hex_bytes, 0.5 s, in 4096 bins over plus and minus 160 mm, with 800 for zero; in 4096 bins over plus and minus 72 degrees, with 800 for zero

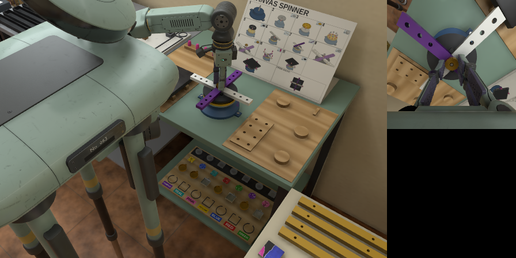R 86 731 954, 0 100 -1, -8 1 100, 28. Base. Camera 836, -1 71 70, 100 1 0

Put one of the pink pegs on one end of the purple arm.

7FF7FC800801800806A48800800800
